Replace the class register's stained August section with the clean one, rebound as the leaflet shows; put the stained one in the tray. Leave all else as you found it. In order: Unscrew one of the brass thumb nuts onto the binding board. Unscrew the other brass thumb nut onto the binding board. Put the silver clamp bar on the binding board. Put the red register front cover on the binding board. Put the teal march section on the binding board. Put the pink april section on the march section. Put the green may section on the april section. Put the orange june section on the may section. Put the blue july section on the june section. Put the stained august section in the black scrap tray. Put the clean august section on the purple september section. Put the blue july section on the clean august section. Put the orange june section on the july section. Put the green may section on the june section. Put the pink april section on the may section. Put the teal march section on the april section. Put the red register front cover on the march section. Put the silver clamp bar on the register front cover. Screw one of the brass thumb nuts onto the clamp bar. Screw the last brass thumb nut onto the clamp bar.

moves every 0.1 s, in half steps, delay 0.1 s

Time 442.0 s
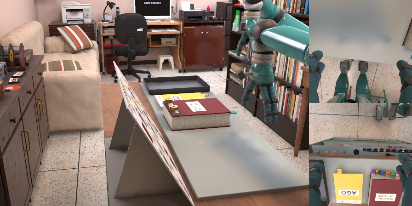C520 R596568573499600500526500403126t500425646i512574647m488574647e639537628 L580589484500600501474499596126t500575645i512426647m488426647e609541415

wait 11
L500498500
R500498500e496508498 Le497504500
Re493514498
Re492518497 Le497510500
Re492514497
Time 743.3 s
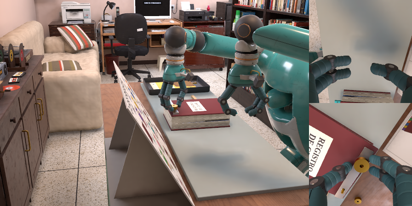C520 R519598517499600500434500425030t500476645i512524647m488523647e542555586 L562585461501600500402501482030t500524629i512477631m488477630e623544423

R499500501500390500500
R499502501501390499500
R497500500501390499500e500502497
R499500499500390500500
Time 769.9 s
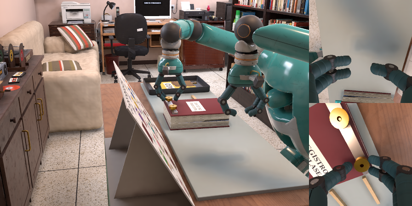C520 R517597537500600501401500512028t500477646i512522646m488522646e542546607 L562585461501600500402501483030t500524629i512477631m488477630e623544423

R499500501500390500500e497510503
R499500501500390500500
R499500501501390499500
R499500501501390499500e499506499
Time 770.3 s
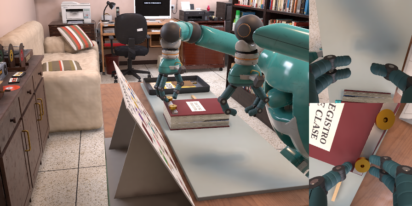C520 R516597537500600500424500435030t500476646i512523647m488523646e541549607 L562585461501600500402501482030t500524629i512477631m488477630e623544423

R499500501500390500500
R499500501499390499500
R497500500501390499500
R497500500500390500500e497504494
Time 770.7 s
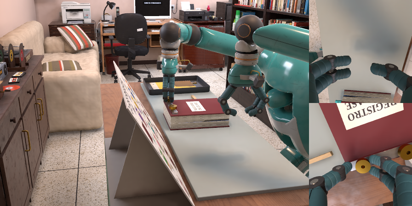C520 R516597538500600500487500401030t500476646i512523647m488523646e540551607 L562585461501600500402501482030t500524629i512477631m488477630e623544423

R499500499500390500500
R499500499500390500500
R499502499501388499500
R499500499501388499500e500502497
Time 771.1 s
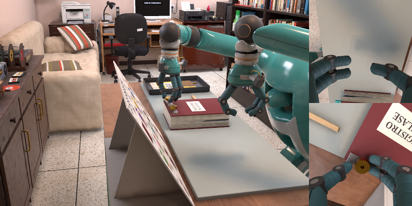C520 R516597537499600500565500424030t500476646i512523647m488523646e540553607 L562585461501600500402501482030t500524629i512477631m488477630e623544423

R500500497500390500500
R500500497499390499500
R500502497501390499500
R500500497500390500500e497506494
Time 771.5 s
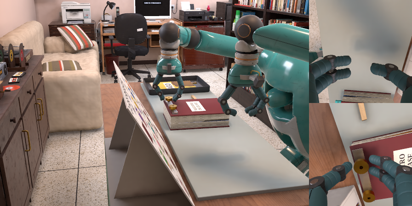C520 R516597537500600500600500508030t500476646i512523647m488523646e539555606 L562585461501600500402501482030t500524629i512477631m488477630e624544423

R501500499500390500500
R501500499500390500500
R501500499500398500500e499502499
R501500499501436499500
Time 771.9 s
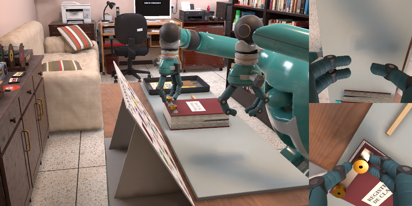C520 R516597536499600500569500572030t500476646i512523647m488523646e539557605 L562585461501600500402501482030t500524629i512477631m488477630e623544423

hold
R500500500500496500500
hold
hold
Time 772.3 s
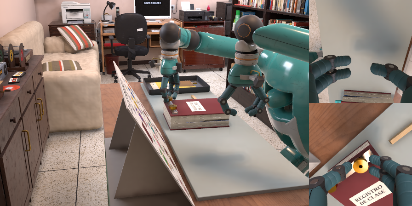C520 R516597536500600501546499589030t500476646i512523647m488523646e539557605 L562585461501600500402501482030t500524629i512477631m488477630e623544423

R497498500t500504500i500495500m500496500
R496498498500502500500t500505500i500494500
R497498497500512500500t500505500i500494500m500496500
R499500499500526500500t500504500i500496500m500495500
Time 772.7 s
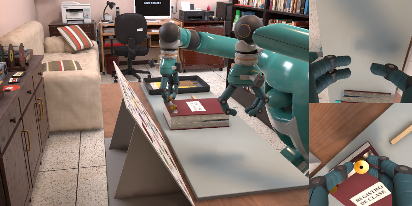C520 R515597536500600501546499589024t500479646i512520647m488520646e539557605 L562585461501600500402501482030t500524629i512477631m488477630e623544423

R499500501500548500500t500513495i500490496m500490497
R499500501499570501500t500525487i500481491m500480491
R499500501499590501500t500527485i500479490m500476489e500494506
R499500501500604500500t500523488i500483493m500479491
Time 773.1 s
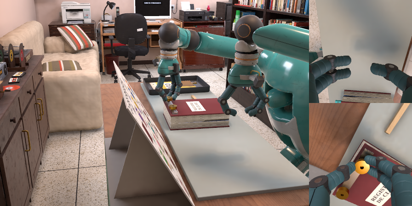C520 R515597536500600500580500561015t500484644i512515645m488519646e539557605 L562585461501600500402501482030t500524629i512477631m488477630e623544423

R499498501500610500500i500483493m500478491e503488503 Le500500500
R499498501500610503500
R499498501500610503500t500523488
R499498501500610500500e503490503
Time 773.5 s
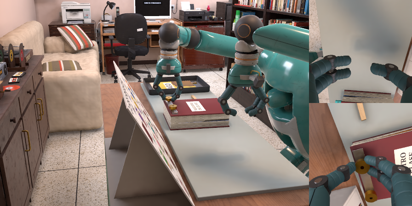C520 R515597537500600501599500483015t500485644i512515645m488518646e539555606 L562585461501600500402501482030t500524629i512477631m488477630e623544423

R499498501500610500500
R499498501500612503500
R497498500500612503500e503490503
R497498500501610501500
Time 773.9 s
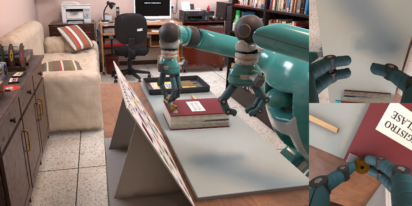C520 R516597537500600500554500416015t500485644i512515646m488518646e540554606 L562585461501600500402501482030t500524629i512477631m488477631e623544423

R497498500501610501500
R497498500500612503500e503486500
R497498500500612503500
R496498501499612501500
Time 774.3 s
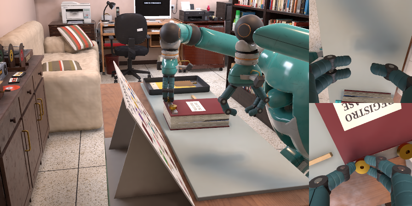C520 R516597537500600501474501403015t500484644i512515646m488518646e540551607 L562584461500600500402500482030t500524629i512477631m488477630e623544423

R496498501500610500500t500522489m500479492e506484503
R496498501501610501500
R496498501501612501500
R497498503500612503500
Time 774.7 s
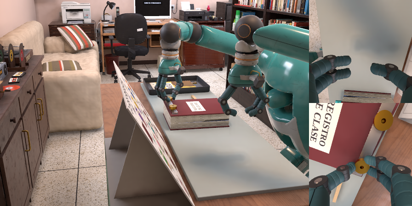C520 R517597536500600501411500454015t500484644i512514645m488518646e541549606 L562585460501600500402501482030t500524629i512477631m488477630e623544423

R497498503499612501500i500485494m500481492e504484502
R497498503500612500500t500521490
R497498503500610500500
R497498503500610500500
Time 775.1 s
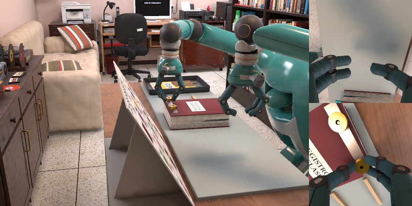C520 R516598536500600500407500536015t500484644i512514646m488518646e542546606 L562585460501600500402501482030t500524629i512477631m488477630e623544423

R497498503500612500500e504484496
R497498503501612501500t500520491i500486495m500482493
R497498503501610501500i500487495
R497498503500602500500e504486496
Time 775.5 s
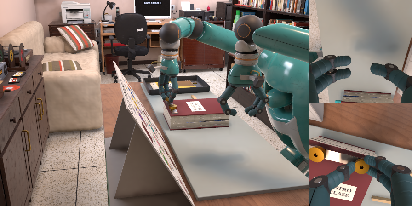C520 R516598536500600500454500589015t500484645i512514646m488518646e542544606 L562585460501600500402501482030t500524629i512477631m488477630e623544423

R499498501500564500500t500519491i500488495m500483493
R499498501500524500500t500519492i500488496
Rt500518492i500489496m500484494
hold
